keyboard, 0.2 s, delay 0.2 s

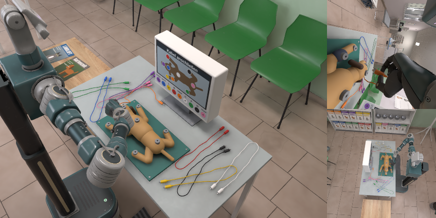R -208 1019 932, 28 57 77, -94 1 33, 2, tips 19 34 106, 19 57 108, 6 45 62, -10 43 56, -22 42 51. Base. Camera 1209, 0 74 67, 100 0 0

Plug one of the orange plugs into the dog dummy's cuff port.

> a7 f27 w1 x2 thumb 0 2 -2 index 0 -3 -2
